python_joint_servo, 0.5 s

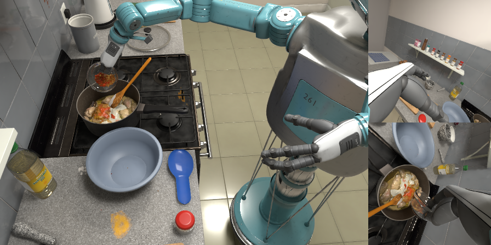R joints 75 76 -60 78 64 -72 -35, 480 -635 266, -7 -63 -78, 89 31 -33, 0, tips 15 41 124, 21 51 125, 7 54 125. L joints 75 36 -41 134 -131 84 -60, 435 39 476, 26 -86 -44, -96 -29 -2, 96, tips 15 12 123, 21 -106 124, 4 -106 125. Torso joints 436. Camera 802 185 941, -40 -49 -77, -77 64 -1
right.servo_j([1.301, 1.324, -1.047, 1.353, 1.114, -1.252, -0.614])
right.gripper.move(0.000)
right.move_thumb(0.015, 0.041, 0.124)
right.move_index(0.021, 0.051, 0.125)
right.move_middle(0.007, 0.054, 0.125)
left.servo_j([1.315, 0.622, -0.714, 2.343, -2.287, 1.466, -1.053])
left.gripper.move(0.096)
left.move_thumb(0.015, 0.012, 0.123)
left.move_index(0.021, -0.106, 0.124)
left.move_middle(0.004, -0.106, 0.125)
torso.move(0.436)

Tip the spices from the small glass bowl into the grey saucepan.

right.servo_j([1.358, 1.213, -1.205, 1.399, 0.816, -1.448, -0.619])
right.move_thumb(0.020, 0.077, 0.104)
right.move_index(0.018, 0.027, 0.112)
right.move_middle(0.005, 0.040, 0.118)
left.servo_j([1.312, 0.623, -0.714, 2.344, -2.288, 1.464, -1.053])
